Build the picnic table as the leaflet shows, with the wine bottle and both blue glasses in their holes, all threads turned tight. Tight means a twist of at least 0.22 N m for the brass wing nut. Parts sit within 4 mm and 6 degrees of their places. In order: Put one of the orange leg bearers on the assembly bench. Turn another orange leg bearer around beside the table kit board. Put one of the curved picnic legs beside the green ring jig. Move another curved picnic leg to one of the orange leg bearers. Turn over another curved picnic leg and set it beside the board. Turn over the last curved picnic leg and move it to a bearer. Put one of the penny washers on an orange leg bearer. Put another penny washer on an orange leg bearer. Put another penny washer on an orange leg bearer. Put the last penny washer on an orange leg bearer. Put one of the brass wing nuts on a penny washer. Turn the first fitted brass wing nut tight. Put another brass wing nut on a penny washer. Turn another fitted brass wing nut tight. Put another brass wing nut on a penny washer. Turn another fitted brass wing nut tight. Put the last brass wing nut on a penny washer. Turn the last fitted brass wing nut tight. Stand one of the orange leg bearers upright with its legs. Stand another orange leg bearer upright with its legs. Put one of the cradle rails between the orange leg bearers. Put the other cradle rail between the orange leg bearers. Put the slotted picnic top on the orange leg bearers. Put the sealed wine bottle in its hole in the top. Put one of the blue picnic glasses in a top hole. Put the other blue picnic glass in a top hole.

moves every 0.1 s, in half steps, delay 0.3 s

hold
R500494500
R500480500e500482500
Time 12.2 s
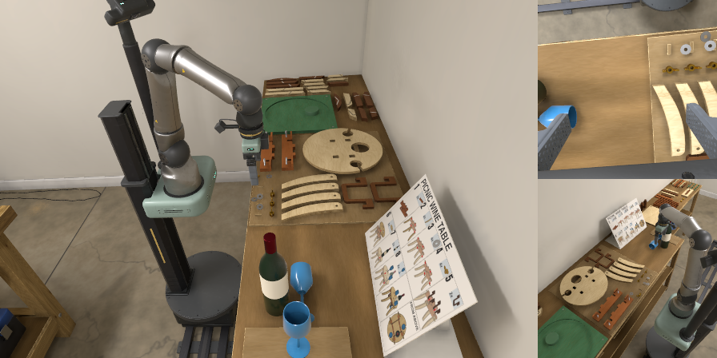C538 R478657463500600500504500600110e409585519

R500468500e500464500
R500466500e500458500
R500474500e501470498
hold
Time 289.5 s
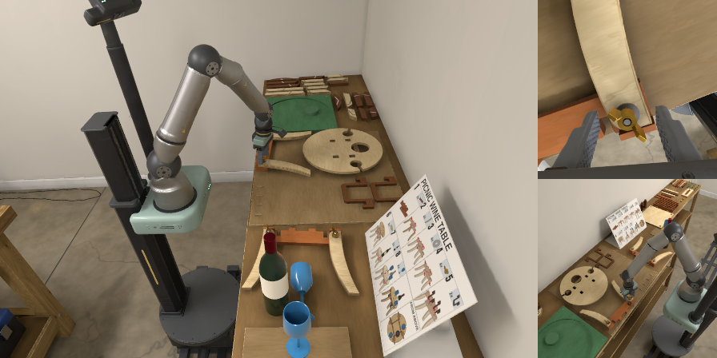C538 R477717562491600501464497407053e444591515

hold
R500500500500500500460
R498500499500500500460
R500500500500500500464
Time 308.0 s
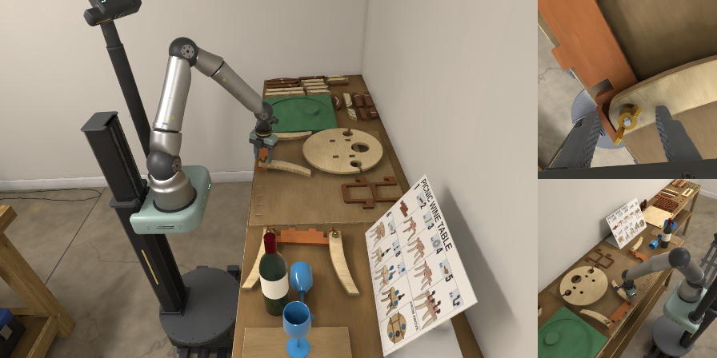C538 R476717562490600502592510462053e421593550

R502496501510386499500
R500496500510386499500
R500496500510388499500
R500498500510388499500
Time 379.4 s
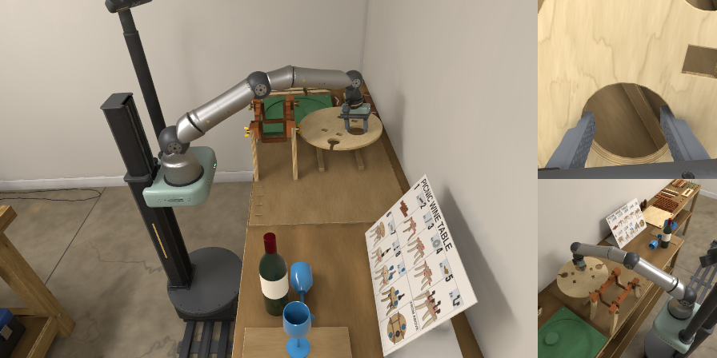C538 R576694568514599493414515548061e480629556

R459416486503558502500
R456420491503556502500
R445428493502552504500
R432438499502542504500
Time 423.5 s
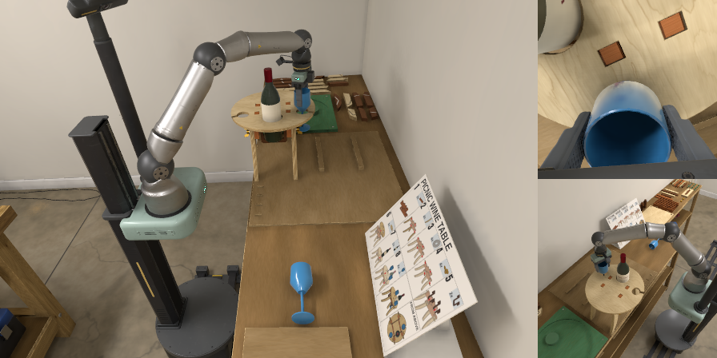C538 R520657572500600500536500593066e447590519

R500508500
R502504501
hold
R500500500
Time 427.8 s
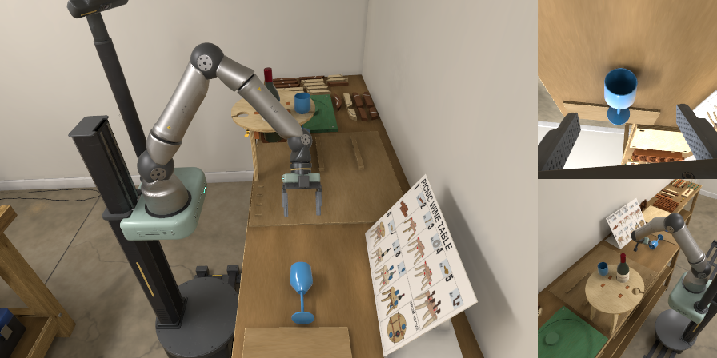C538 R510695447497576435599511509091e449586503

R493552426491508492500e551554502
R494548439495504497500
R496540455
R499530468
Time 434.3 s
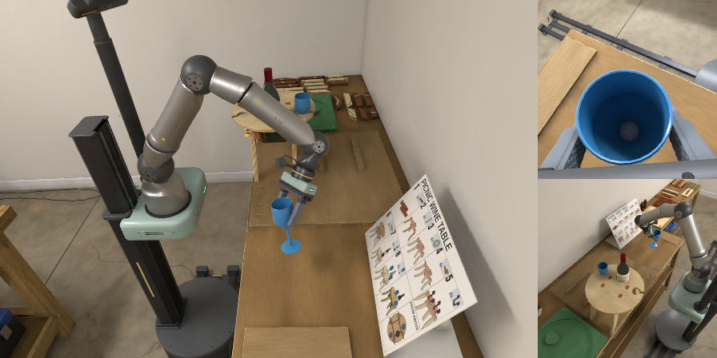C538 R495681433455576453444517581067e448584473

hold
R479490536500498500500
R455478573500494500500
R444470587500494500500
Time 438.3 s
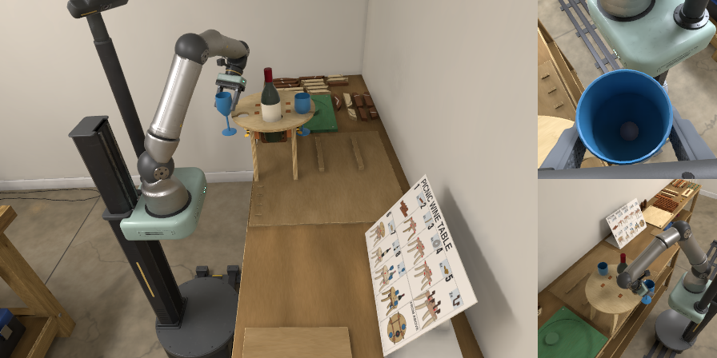C538 R444656567467576443413499549067e436583519

R534500510
R533502512
R530508509
R525514506
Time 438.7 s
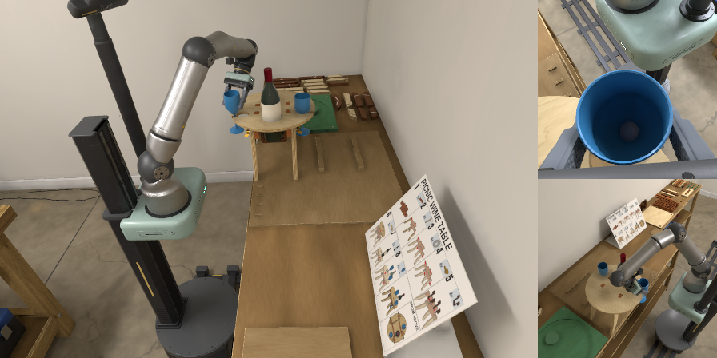C538 R452656569467575443413499549067e440586521

R514524504
R503530502
R500524500
R500516500
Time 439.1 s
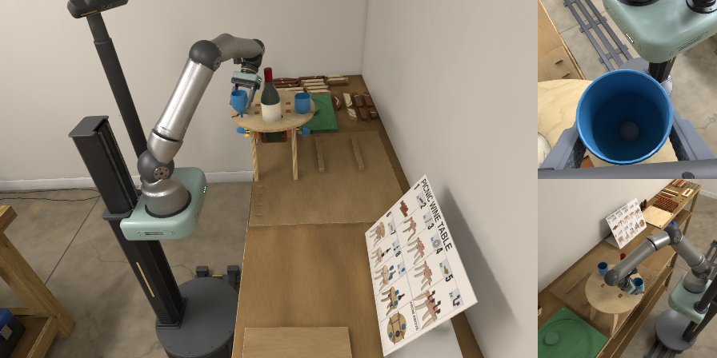C538 R458657571467575443413499549067e444590524

R500512500
R500510500
hold
hold
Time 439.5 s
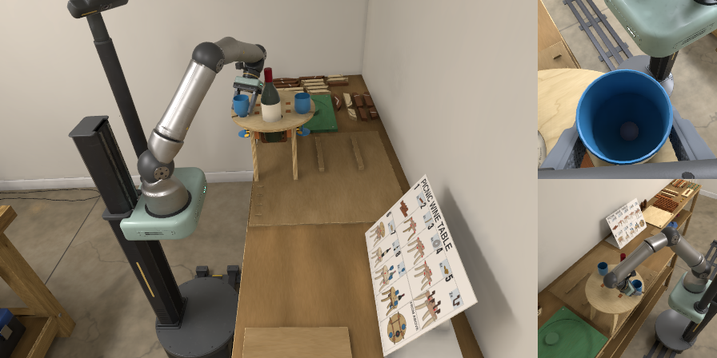C538 R459662572467576443413499549067e445592525

hold
R500500500500500500521
hold
hold
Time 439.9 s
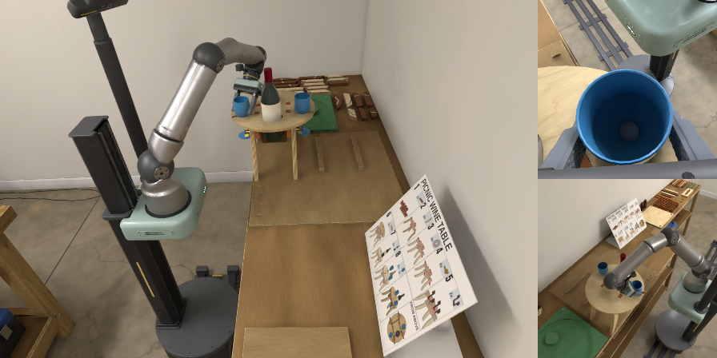C538 R459664572467575443413499549067e445592525

hold
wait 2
R511474519
R519452536
R517462530
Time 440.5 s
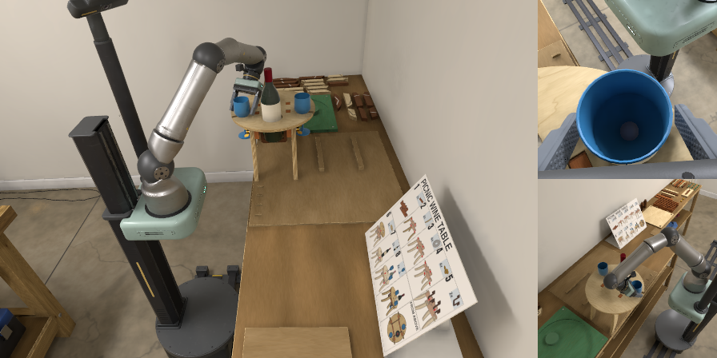C538 R459664572467575443413499549088e445592525

R509480515
R506488509
R505496510496500502500e472500532
R505496510e437492554
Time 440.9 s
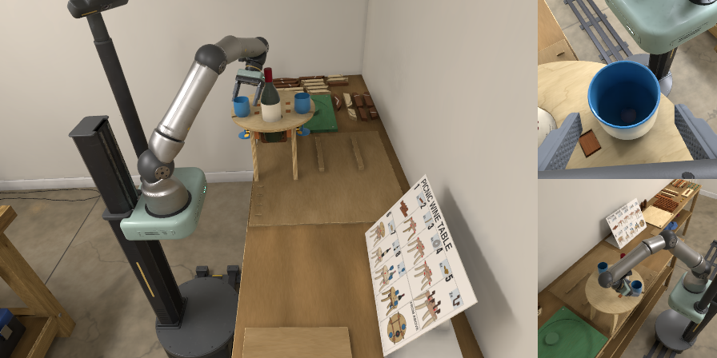C538 R462657577467576443413499549088e446594529

R502482511501500498500e424488551
R504482505e441492536
R504490500e462498523
R504498500501500498500e474500519
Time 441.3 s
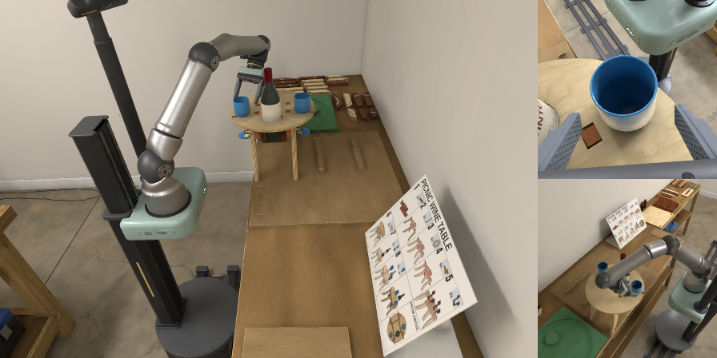C538 R463655580466574442413499549088e439595536

Re484500511
R500500500
hold
hold
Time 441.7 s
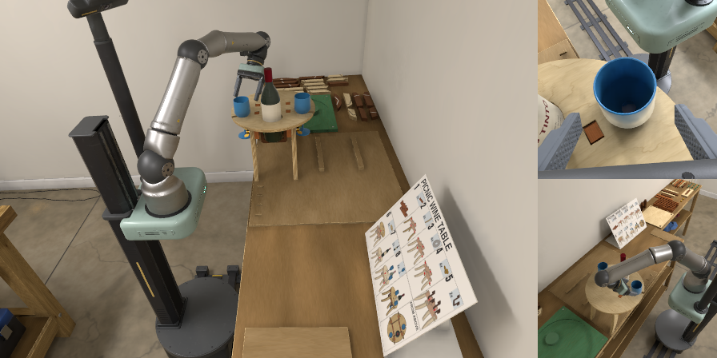C538 R464653580467576443413499549088e430594542

R494476510512500493500
R488454519524500485500
R483444522531500482500
R487446525530500483500
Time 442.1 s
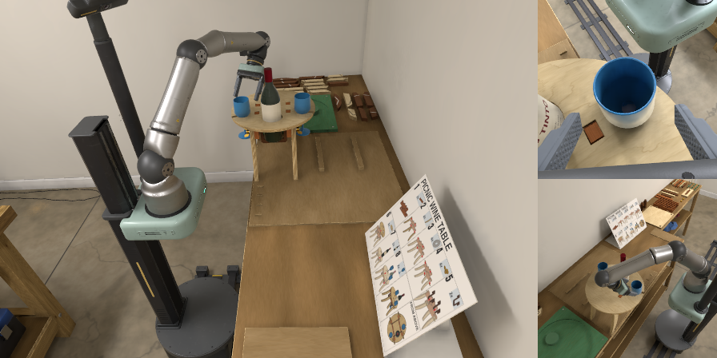C538 R464653580468576443413500549088e429594542

R488444526530500483500
R487444525528500482500
R487444525528500482500
R489448524527500484500
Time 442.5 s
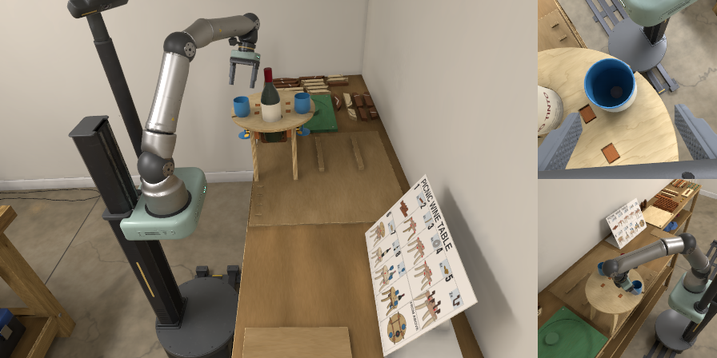C538 R461640586479590463413500549088e422585534

R493468515518500490500
R497490505
hold
hold
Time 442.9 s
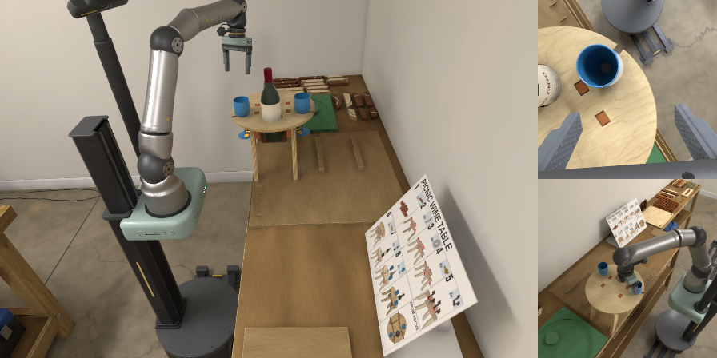C538 R458628591491598482413501549088e416578526

hold
hold
hold
hold
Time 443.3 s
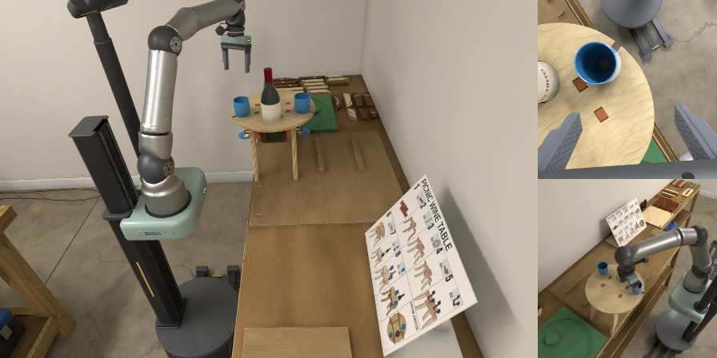C538 R458628591491598483413500549088e415577524

hold
hold
hold
hold
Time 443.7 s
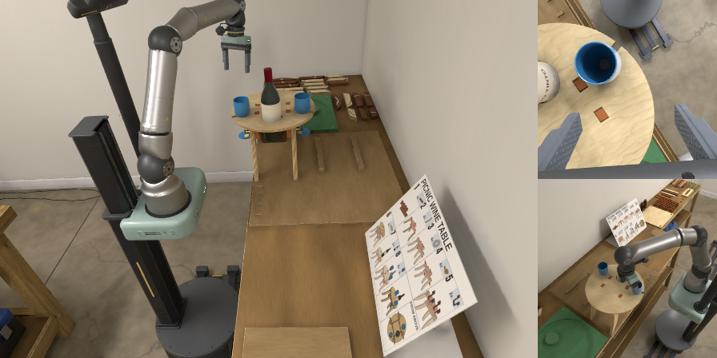C538 R458628591491598483413500549088e415577524

hold
hold
hold
hold
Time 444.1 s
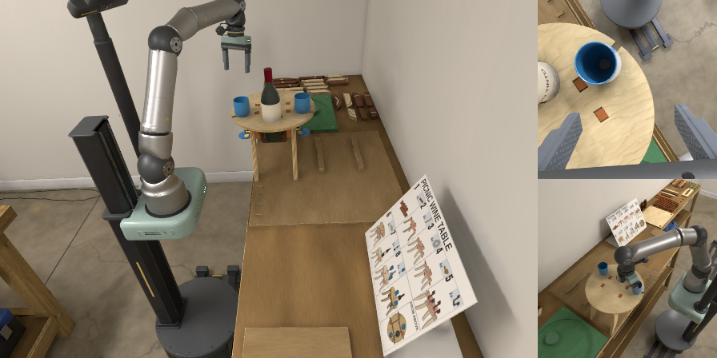C538 R458628591491598483413500549088e415577524

done
